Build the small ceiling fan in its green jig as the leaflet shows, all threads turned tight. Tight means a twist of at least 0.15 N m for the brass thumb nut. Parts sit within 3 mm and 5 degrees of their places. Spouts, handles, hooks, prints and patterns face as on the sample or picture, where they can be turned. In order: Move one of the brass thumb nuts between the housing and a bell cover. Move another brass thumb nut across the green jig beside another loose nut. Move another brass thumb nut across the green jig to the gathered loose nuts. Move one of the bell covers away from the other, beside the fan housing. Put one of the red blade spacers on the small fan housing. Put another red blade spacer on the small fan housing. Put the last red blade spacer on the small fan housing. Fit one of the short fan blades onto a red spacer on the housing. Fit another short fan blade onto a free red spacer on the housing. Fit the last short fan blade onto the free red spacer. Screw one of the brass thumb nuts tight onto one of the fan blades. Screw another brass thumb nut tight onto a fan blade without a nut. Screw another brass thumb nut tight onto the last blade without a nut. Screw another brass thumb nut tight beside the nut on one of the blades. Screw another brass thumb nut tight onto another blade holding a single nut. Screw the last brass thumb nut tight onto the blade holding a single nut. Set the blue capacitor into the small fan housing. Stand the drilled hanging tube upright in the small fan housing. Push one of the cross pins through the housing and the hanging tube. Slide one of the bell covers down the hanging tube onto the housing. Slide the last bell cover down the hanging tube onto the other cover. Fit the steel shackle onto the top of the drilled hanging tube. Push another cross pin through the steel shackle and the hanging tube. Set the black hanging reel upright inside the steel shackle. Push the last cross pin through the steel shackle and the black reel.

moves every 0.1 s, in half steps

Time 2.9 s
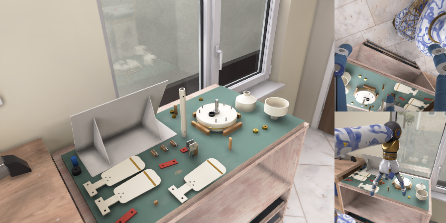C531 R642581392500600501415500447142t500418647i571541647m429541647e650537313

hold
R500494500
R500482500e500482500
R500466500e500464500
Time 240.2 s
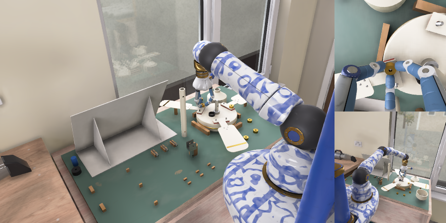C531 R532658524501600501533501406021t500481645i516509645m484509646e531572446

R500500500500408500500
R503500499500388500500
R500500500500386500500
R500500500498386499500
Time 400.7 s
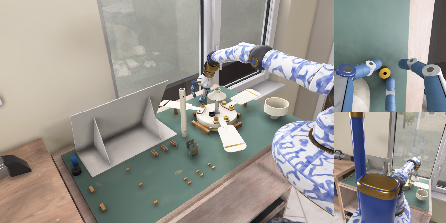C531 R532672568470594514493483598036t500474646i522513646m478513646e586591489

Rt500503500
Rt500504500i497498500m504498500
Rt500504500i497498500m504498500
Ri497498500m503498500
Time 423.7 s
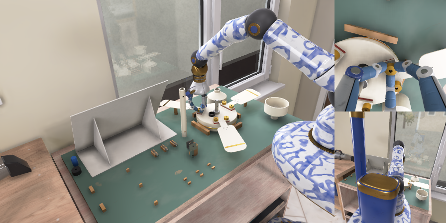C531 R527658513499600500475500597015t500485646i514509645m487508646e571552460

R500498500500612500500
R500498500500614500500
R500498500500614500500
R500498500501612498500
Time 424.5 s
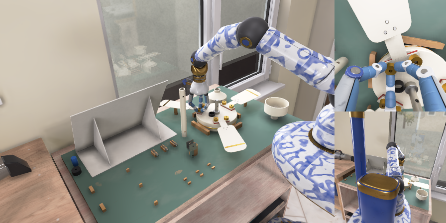C531 R526658513499600501599501516015t500485646i514509646m487508646e562556451

R501498498500612500500t500513493i482491490
R500498500501610498500t500507497i491496496m508495496
R503498499501612498500t500499500i499500500m499500500
R503498499500584500500i501500500m499501500
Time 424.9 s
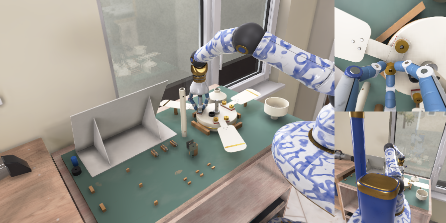C531 R526658513499600501580501440018t500482646i515508646m486508646e558559447

R500498500500540500500t500499500i501501500m499501500
R500500500t500499499i501502499m498501499
R500500500500500500500i501502499
Rt500499499m499501500
R502500501500472500500
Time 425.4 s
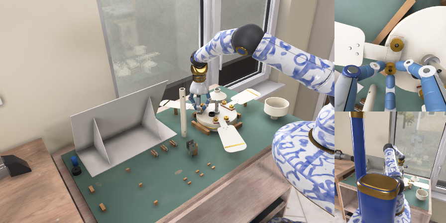C531 R526658513499600501574501433022t500481646i517510645m484509645e558560447

R502500501500426500500t500499501i500500501m498501501e508492507
R502498501500396500500t500499501i501500501
R499498497500388500500t500499501
R500500500500388500500t500499500
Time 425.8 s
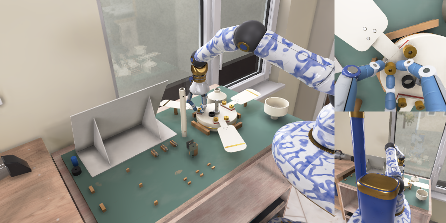C531 R526658513500600501600500492024t500480646i517510646m483510646e560558449

R500500500500388500500t500499500i501500500m499500500
R500500500500388500500
R500498500500386500500
R500498500499388502500
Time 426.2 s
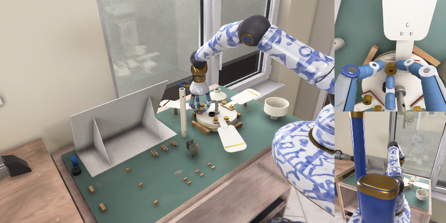C531 R526658513500600501573499569026t500479646i518510646m482510646e564555454

R500500500499388502500
R500500500500390500500
R500498500500390500500
R500498500500388500500
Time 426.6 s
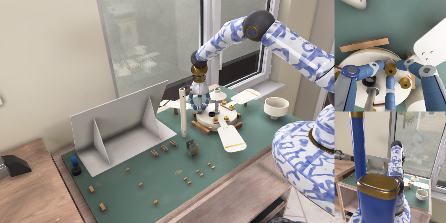C531 R526658513499600501499499600026t500479646i518510646m482510646e569552458

R502500501500388500500
R502500501500388500500
R500500500500390500500
R500500500500390500500
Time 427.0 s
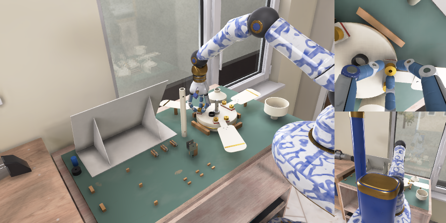C531 R526658513499600501425499567026t500479646i518510646m482510646e574551463

R500500500500388500500
R500498500498386499500
R500498500498388499500e517502517
R500500500500390500500
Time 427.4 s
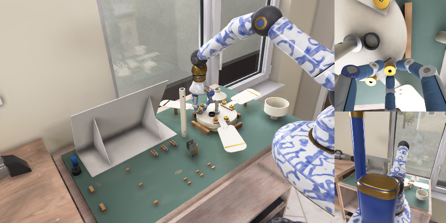C531 R526658514500600500401500490026t500479646i518510646m482510646e578552468

R500500500500390500500
R502500501500388500500
R500500500499388502500
R501500498499388502500
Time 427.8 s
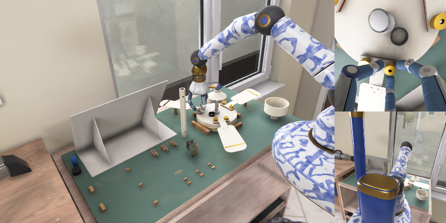C531 R526658514500600501440500420026t500479646i518510646m482510646e582553472

R501500498500388500500
R500500500500390500500
R500500500500386500500
R500500500500388500500t500505500i496498500m503498500
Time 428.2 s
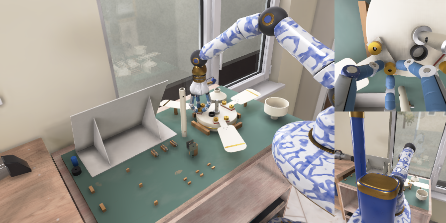C531 R526658513500600500508500400026t500479646i518510646m482510646e587555477

R500500500499390502500
R500498500499416502500
R502498501500460500500t500499500i499499500m503498500
Rt500501499m501500500
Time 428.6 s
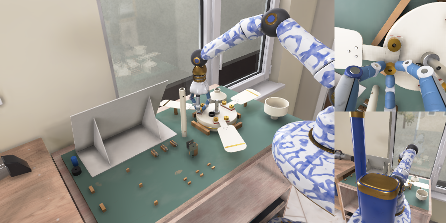C531 R527658514500600500569500428020t500482647i515509647m485509646e590557480

Rt500507497i493495496m507497497
R500500500t500511495i488493493m510494494
R500500500500530500500t500513495i486492493m512493493
R501500498500574500500t500511495
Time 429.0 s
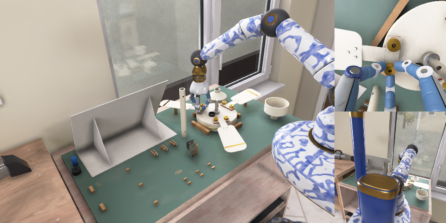C531 R527658514500600500563500423016t500484646i514508645m486508645e589557480

R501500498500602500500
R501498498500610500500t500512494i485493492m513491492
R501498498500612500500t500514493i483492490m515490491
R501500498500612500500t500515492i481491489m517489489
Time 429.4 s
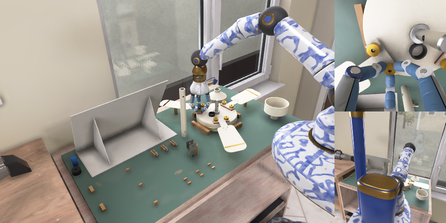C531 R527658514499600500491500400016t500484646i514507646m486508645e586554476

R500500500500614500500i482491489
R500498500501610498500
R500498500499610497500
R501498498500614500500
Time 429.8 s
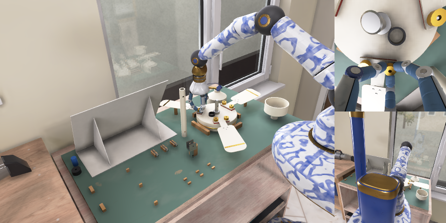C531 R526658514500600500420500440015t500484646i513507645m486508645e581552471

R501498498500612500500
R501498498500610500500
R500498500500612500500
R501498498500612500500
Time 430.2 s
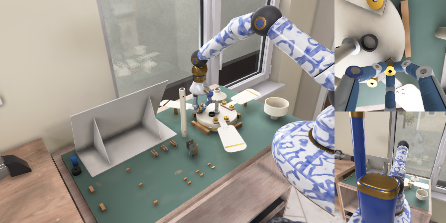C531 R526658513499600501402499518015t500485646i513507645m486508645e577552466

R501498498500612500500
R501498498500614500500
R501498498500612500500
R501498498498612499500
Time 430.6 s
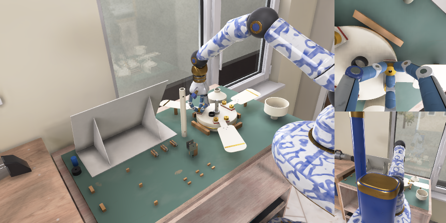C531 R526658513499600501446499584015t500485646i513508645m486508645e572552462

R501498498498614499500t500514493i482491490m517487489
R501498498500612500500
R501498498501610498500e474508473
R501500498501610498500
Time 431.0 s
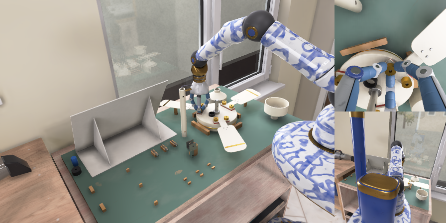C531 R526658514499600501527500596015t500485646i513508646m486508645e567553457

R501500498500612500500
R501498498500612500500
R501498498500610500500
R501500498500612500500
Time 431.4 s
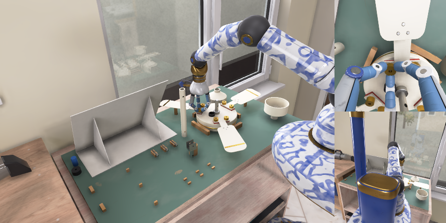C531 R526658514499600501584500555015t500485646i513508646m486508645e563555452

R501498498500612500500i481491489
R501498498500612500500t500513493i482492489m516488489
R501500498498614499500t500507497i491496496m508494496
R501498498498610499500t500499500i500499500m500500501
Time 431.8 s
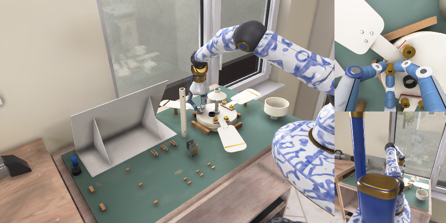C531 R526658514499600501594501465016t500485646i514508646m486508645e559558449

R501498498500582500500i501500500m499501500
R501500498501540498500t500499500i501501500m498501500
Rt500499499i501502499
R500500500500500500500t500498499m498501499
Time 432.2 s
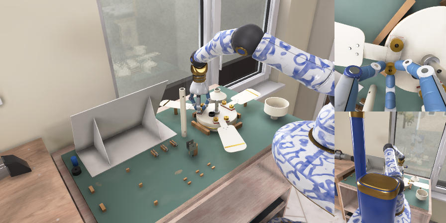C531 R526658513500600501574501433021t500482646i517509646m485509646e557560447

Rm499500499
Rt500499500m499500500
R501500498500470500500e500500500
R501500498500426500500
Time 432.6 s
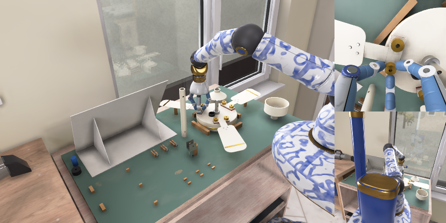C531 R526658513499600501580501440023t500481645i517510646m483510645e558560447

R500500500500398500500
R501498503500388500500
R502500501500388500500t500499500i501500500
R500498500500388500500t500499501i501500501m499501501
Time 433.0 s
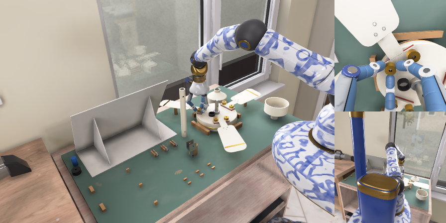C531 R526658513500600501600500503023t500481646i517510646m483510646e561557450

R500498500500388500500t500498501
R500500500500390500500
R500500500500388500500i501500500m499500500
R500500500499388502500m499500500
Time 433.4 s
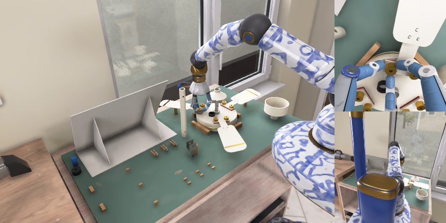C531 R526658513500600501565499576026t500479646i518510647m482510647e565554455

R500498500499388502500
R500498500500388500500
R500500500500390500500
R500500500500390500500
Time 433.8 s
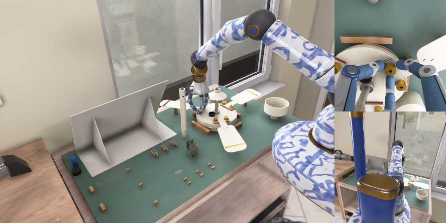C531 R526658513499600501478499598027t500479646i519510646m481510647e570552460

R502500501500388500500
R500498500500388500500
R500498500500388500500
R500500500500388500500e517500517
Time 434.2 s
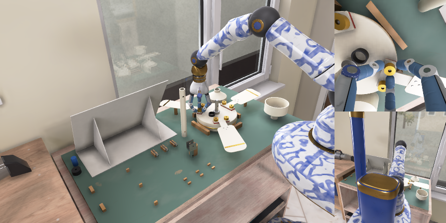C531 R526658513499600501419499558027t500479646i519510646m481510647e575551465

R503500499500390500500
R501500498500388500500
R500500500500388500500
R500500500500388500500
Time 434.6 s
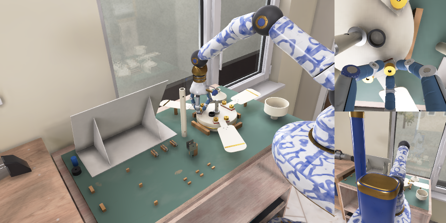C531 R526658513499600501405499470027t500479646i519510646m481510647e579552469

R500500500500388500500
R502500501500388500500
R500500500500388500500
R500500500500390500500
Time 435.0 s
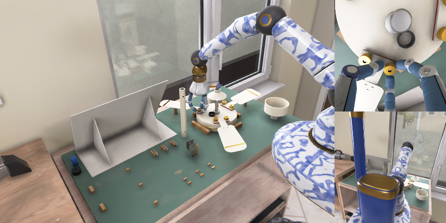C531 R526658513499600501458500409027t500479646i519510646m481510647e584553474

R500500500500388500500
R500498500500388500500
R500498500500388500500t500505500i496498500m504498500
R500500500500390500500
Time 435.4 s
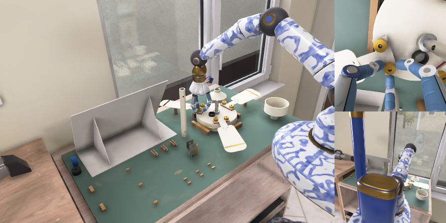C531 R526658513500600501538501408026t500480647i518510646m482510647e588556478

R502500501499418502500t500505500i496498500m504498500
R503500499499460502500t500504500i496498500m504498500
R501500498t500504498i495497498m505497498
Rt500510495i489493493m512493493
